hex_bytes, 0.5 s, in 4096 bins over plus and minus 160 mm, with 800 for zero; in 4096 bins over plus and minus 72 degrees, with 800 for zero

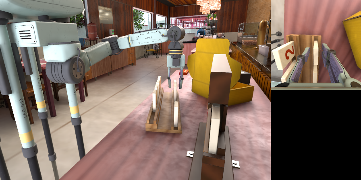R 192 247 868, 0 100 0, 99 0 -17, 38. Base. Camera 1116, -1 30 95, 100 4 0

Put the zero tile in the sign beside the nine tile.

800800800800800800FFF800800800
